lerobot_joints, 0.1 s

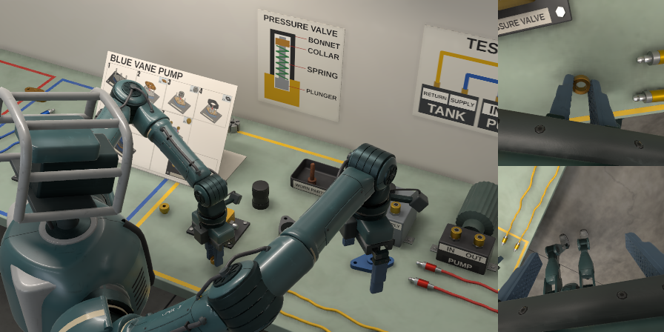R joints 137 27 -122 69 -49 99 -146, 504 -202 402, 0 0 -100, 0 -100 0, 110. L joints 97 62 -121 126 78 -68 86, 346 253 34, 0 0 -100, 36 -93 0, 21. Torso joints 423. Base. Camera 48 -1073 1363, 22 76 -61, 96 -29 -1
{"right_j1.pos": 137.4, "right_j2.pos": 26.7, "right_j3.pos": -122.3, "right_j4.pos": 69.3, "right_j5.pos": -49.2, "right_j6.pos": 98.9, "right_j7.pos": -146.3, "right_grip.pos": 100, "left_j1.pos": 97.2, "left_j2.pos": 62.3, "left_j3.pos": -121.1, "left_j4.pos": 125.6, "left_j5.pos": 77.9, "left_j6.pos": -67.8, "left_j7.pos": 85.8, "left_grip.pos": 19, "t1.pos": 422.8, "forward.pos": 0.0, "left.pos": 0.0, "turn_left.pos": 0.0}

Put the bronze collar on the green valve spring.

{"right_j1.pos": 137.5, "right_j2.pos": 26.6, "right_j3.pos": -122.3, "right_j4.pos": 69.2, "right_j5.pos": -49.2, "right_j6.pos": 99.0, "right_j7.pos": -146.3, "right_grip.pos": 100, "left_j1.pos": 102.2, "left_j2.pos": 64.8, "left_j3.pos": -118.3, "left_j4.pos": 127.6, "left_j5.pos": 83.6, "left_j6.pos": -73.1, "left_j7.pos": 83.6, "left_grip.pos": 0, "t1.pos": 422.4, "forward.pos": -0.2, "left.pos": 0.1, "turn_left.pos": 0.0}
